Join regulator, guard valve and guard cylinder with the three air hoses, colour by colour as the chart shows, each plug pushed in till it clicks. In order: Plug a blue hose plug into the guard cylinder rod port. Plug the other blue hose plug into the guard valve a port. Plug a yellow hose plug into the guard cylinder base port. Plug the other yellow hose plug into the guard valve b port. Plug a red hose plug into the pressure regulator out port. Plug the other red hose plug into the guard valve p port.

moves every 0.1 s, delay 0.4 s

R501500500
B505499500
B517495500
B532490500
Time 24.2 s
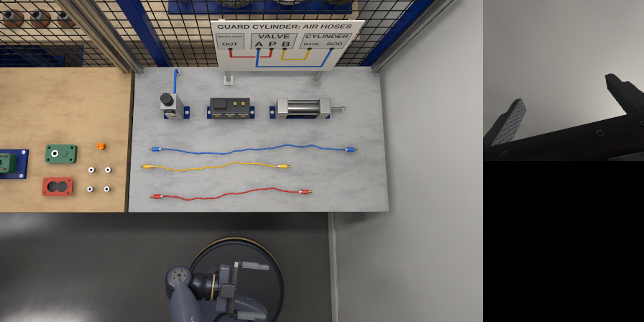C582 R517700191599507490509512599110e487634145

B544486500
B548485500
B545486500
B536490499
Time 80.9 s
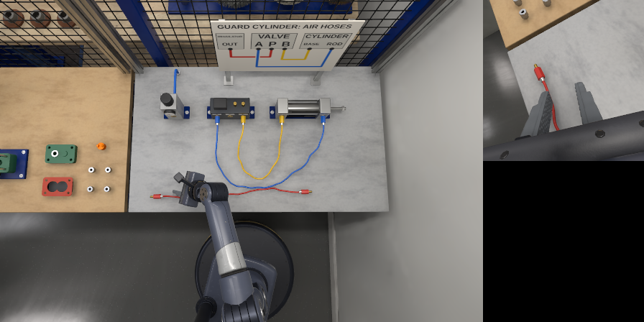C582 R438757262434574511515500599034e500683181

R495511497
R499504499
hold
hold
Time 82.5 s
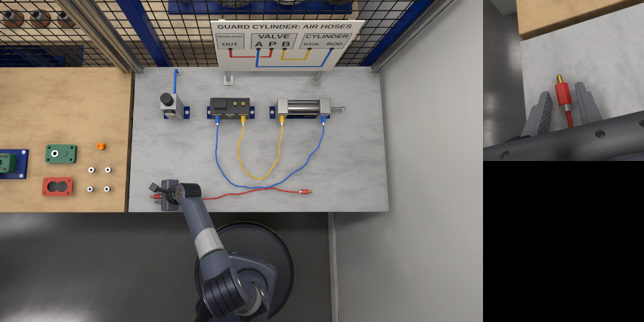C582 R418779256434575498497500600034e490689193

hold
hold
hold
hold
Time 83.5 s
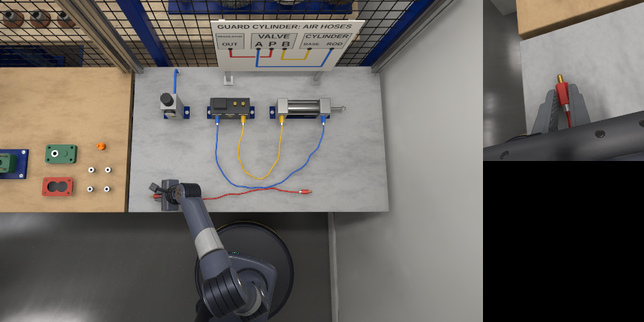C582 R418778256434575498497500600016e490689193

R502479519501518500500
R503479520500519500500
R504481521500518500500
R504482523500519500500
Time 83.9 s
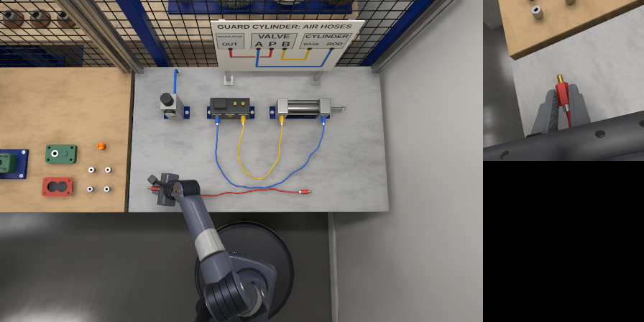C582 R418768265435575511516500599016e492687190

R506484524500519500500
R507486525501518500500
R507489526501519500500
R508492527500519500500
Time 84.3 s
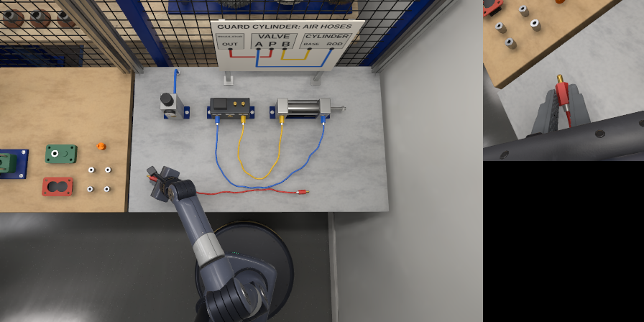C582 R419760273440575527540500591016e492686187

R509493528500519500500
R511496528500519500500
R511498527501519500500
R511501527501519500500
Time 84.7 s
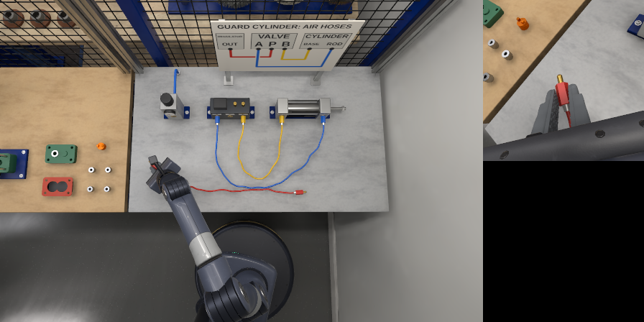C582 R422755286451575545567500574016e491687188

R510503526500519500500
R510506526500519500500
R510509525501519500500
R509512522501519500500
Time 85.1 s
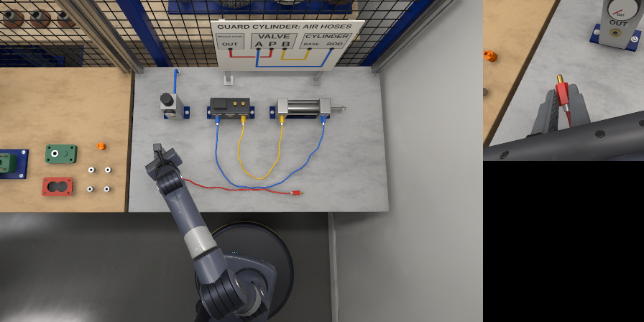C582 R426754299465575557585500552016e488689193

R508514520500518500500
R506516518500517500500
R505517515501515500500
R504518512501511500500
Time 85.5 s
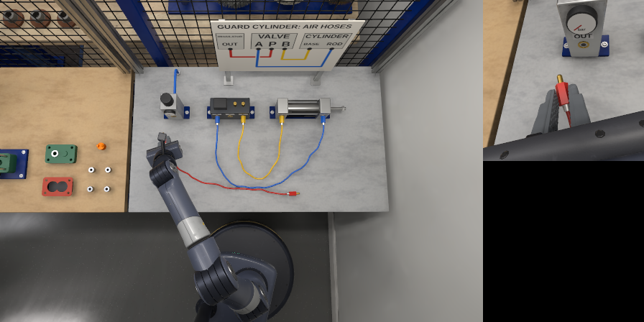C582 R430758309481574564596500529016e484693199

R503516509500507500500
R502510505
R501503501
hold
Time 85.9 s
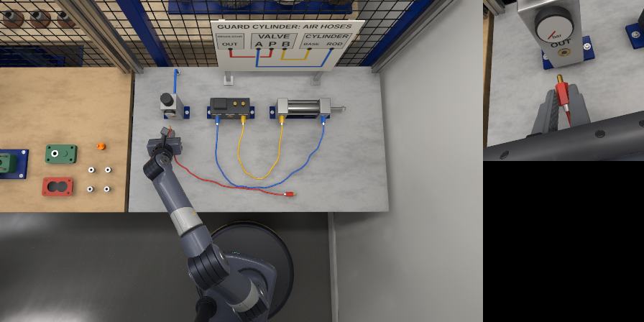C582 R432766317497574567600500505016e477700207

hold
R502495504500501500500
R504492509
R505493510
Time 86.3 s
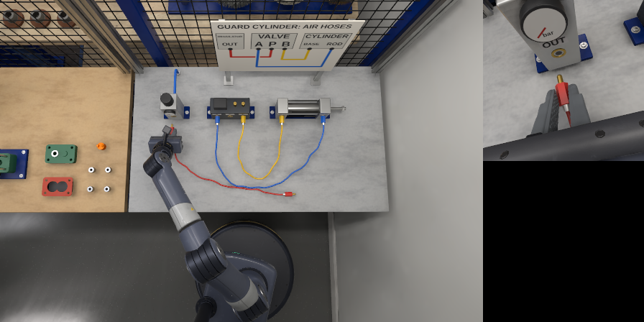C582 R432769319499575567600499502016e476702209

R504495510499501500500
R502496509
R501498509
R501499509
R500499510
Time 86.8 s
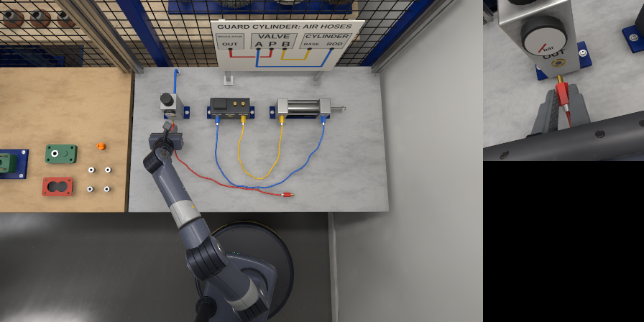C582 R434767322500575566600499501016e476704212

R500498512
R499498514
R499498512502499501500
hold
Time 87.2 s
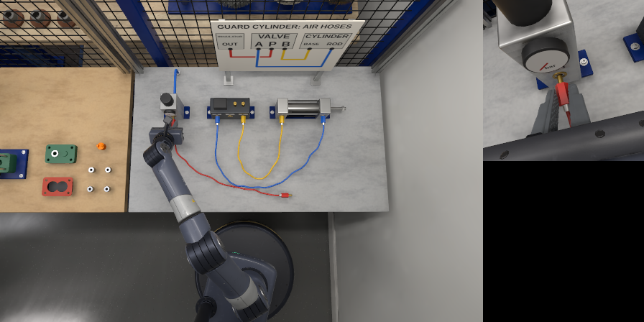C582 R434767327501576566600499500016e475708215

hold
R499498501
R500498497
R500498496
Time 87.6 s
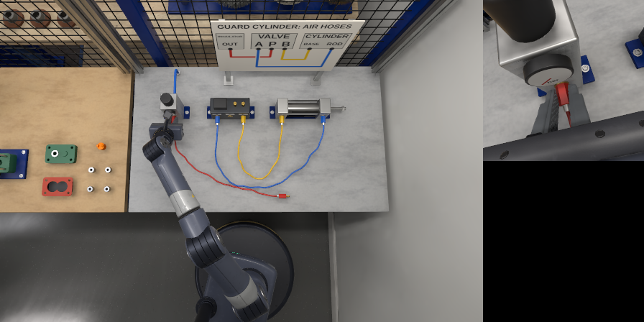C582 R434767329501576564600499500016e474710218

hold
hold
R500498497500500500517
hold
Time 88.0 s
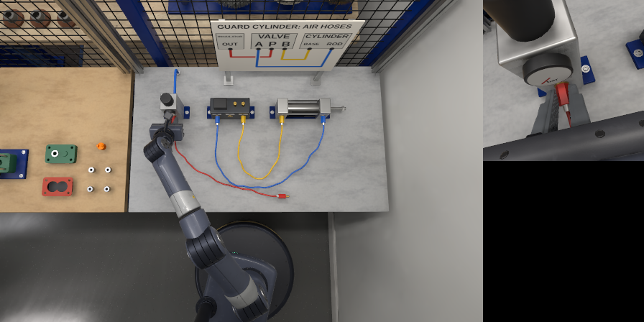C582 R434767329501575566600499500016e475709217

R500498497
hold
hold
hold
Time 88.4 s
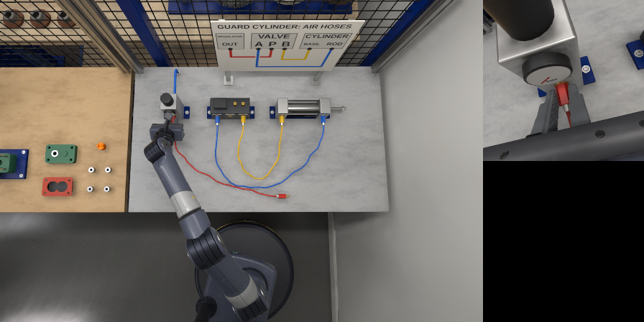C582 R434767329500575566600499500025e475708216

R501491491
R502483483
R505477475500502500500
R510477471500505500500
R520480468500510500500
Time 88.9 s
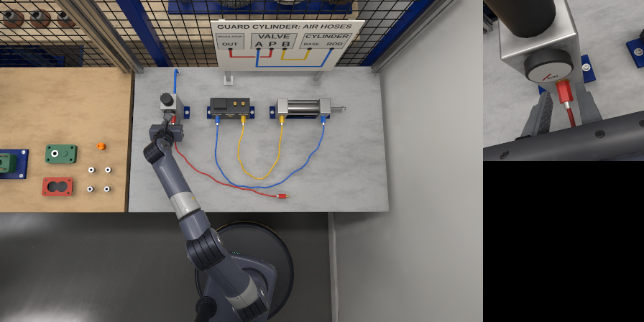C582 R434766327500575566600499500033e475707215

R530487469500515500500
R537493471500518500500
R541497473500520500500
R543499474499520500500
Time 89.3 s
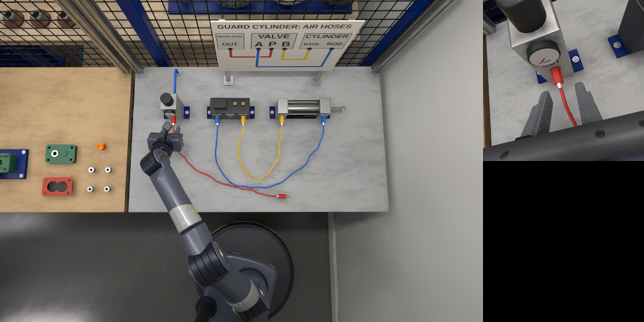C582 R439756315505575566600500492033e479698205

R541499475499519500500
R541499474500519499500
R541500474500520499500
R541500474500520500500
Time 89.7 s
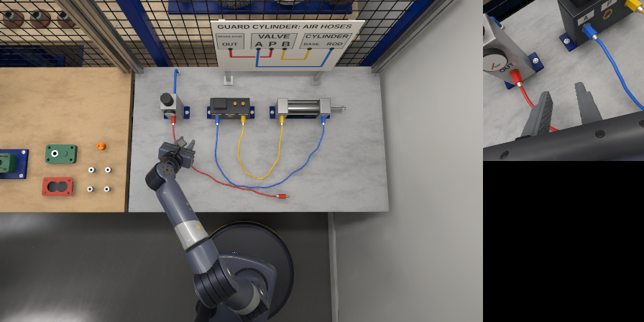C582 R455755303523575562594500465033e485691196

R541500473499519500500
R542499472499519500500
R540499473500520500500
R540500473500520500500
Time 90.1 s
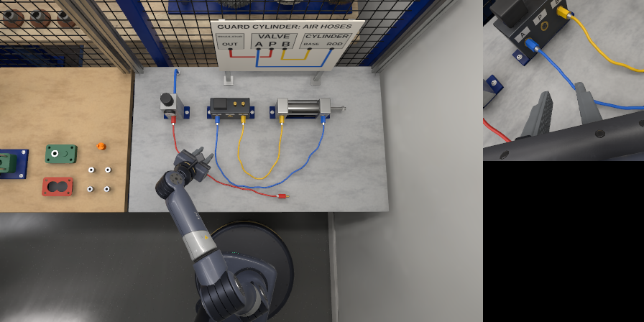C582 R473755292540575553580500440033e490687190

R539500473499519500500
R539499473499519500500
R539500473500519499500
R539501473500519499500
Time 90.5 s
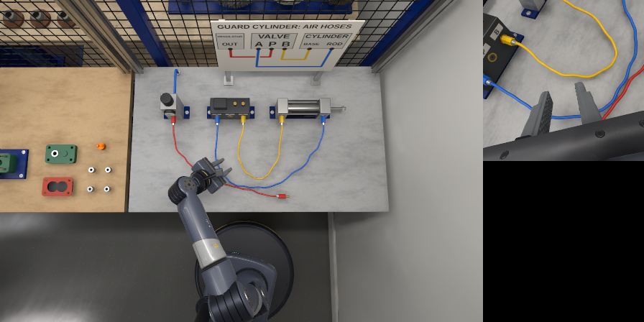C582 R491755281553575539559500419033e495685184

R539502473500519500500
R537505474500519500500
R536509475500519500500
R532514479499516500500
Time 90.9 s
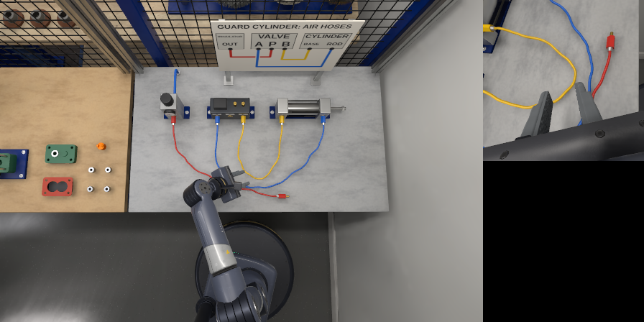C582 R506755270561575524537500407033e499683181

R526518484499512500500
R518521490500508500500
R512520494500504500500
R506513497
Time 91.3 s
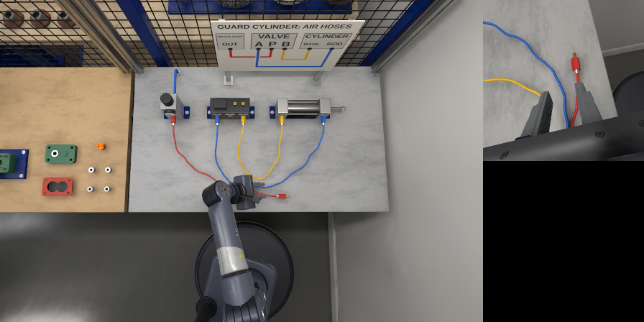C582 R524759258565576504506500400033e503682179

hold
hold
hold
R512508500501500499500
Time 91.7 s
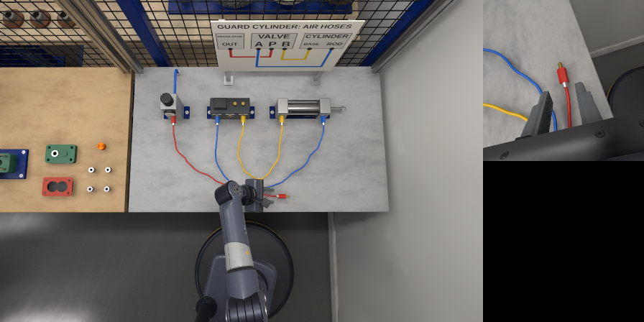C582 R529767255566576499499500400033e504683181

R522517500
R522519500500500499500
R518517500
R514516500
R510513499
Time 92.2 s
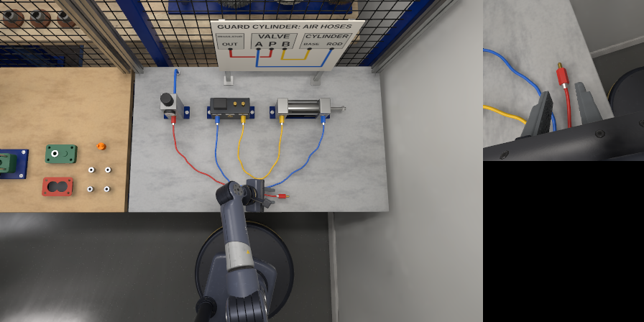C582 R533770256566575499499500400033e504683183

R505507499
R501502500
R500500500
R500499499500500500467
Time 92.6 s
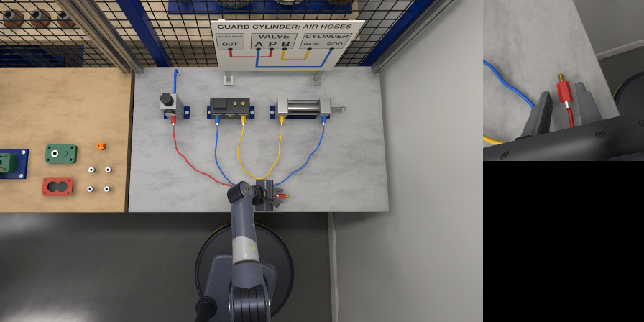C582 R540777256567574499499500400033e506685187

R501499499
hold
hold
hold
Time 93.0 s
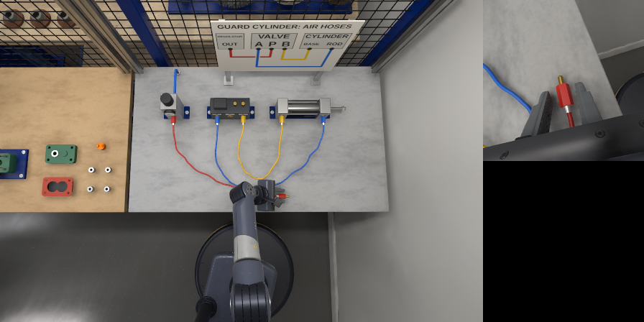C582 R541779256567574499499500400033e506685187

hold
hold
hold
hold
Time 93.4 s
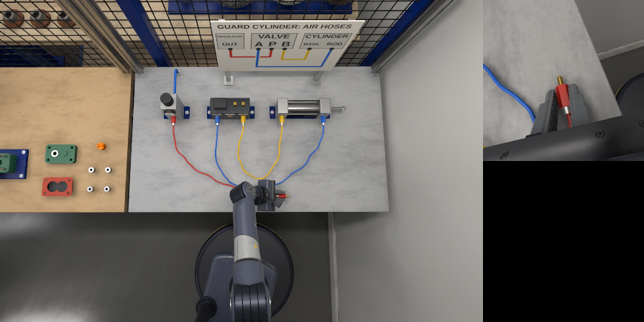C582 R541779256567574499499500400017e506685187

hold
R500500500
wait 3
R499491505500499500500
R498481512500497500500
R498476516501493500500
R498473518501489500500
R497472520500485500500
R496471522500483500500
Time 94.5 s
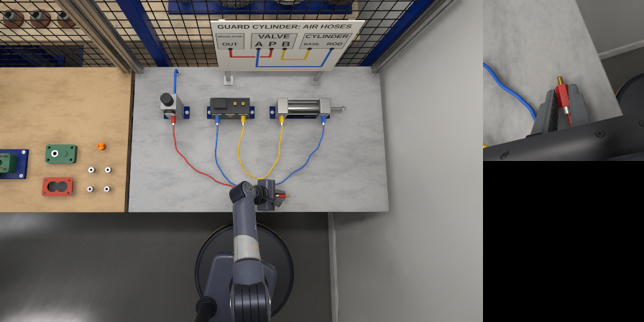C582 R540776258567574500500500400017e506684186

R493473523500482500500
R490475524500482500500
R485479525500482500500
R481483525500482500500
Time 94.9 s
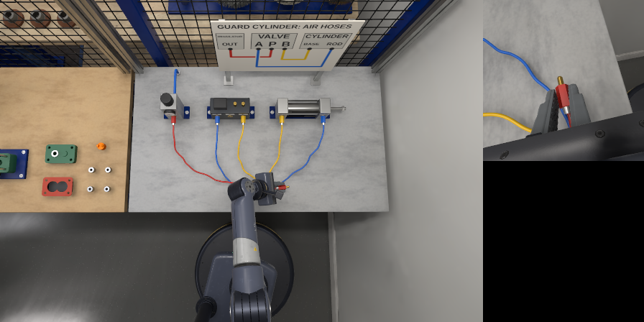C582 R539766265566574510515500401017e506683183

R478487525500482501500
R475491525500482501500
R473495524501482500500
R471498523501482500500
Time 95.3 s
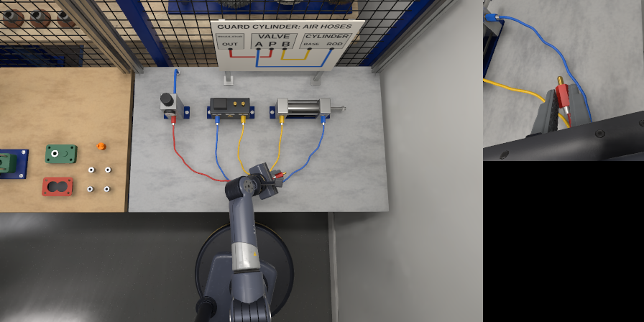C582 R534755276561574527541500409017e506683179

R471499522500482500500
R471500522500482501500
R471500521500482501500
R470500522500482501500
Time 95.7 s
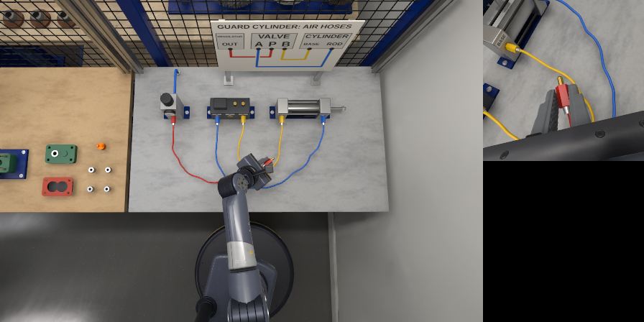C582 R521751288550574545567500426017e504683181

R470501522500482500500
R471503522500482500500
R473507522500482501500
R475512522500482501500
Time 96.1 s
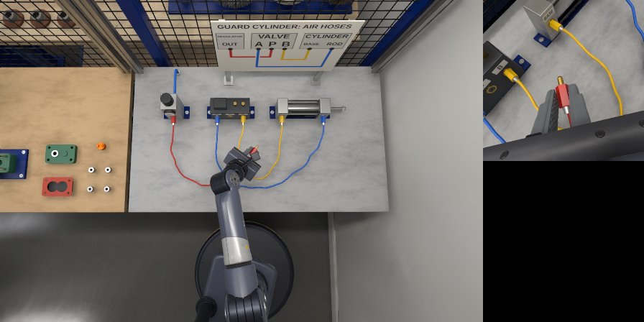C582 R508751298535575556585500447017e502684185

R479517521500482500500
R483520519501482500500
R488522516501485501500
R492523512500488501500
